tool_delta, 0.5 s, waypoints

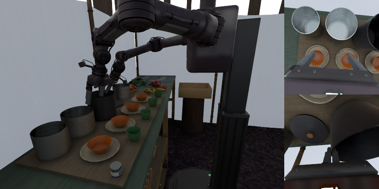R -269 305 1068, -52 84 14, -26 1 -97, 4. L -239 231 707, -29 95 8, 26 0 97, 110. Base. Camera 1266, -1 30 95, 100 4 0

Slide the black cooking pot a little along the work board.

R499500500499500499519 L499500499500500500460 B499499500
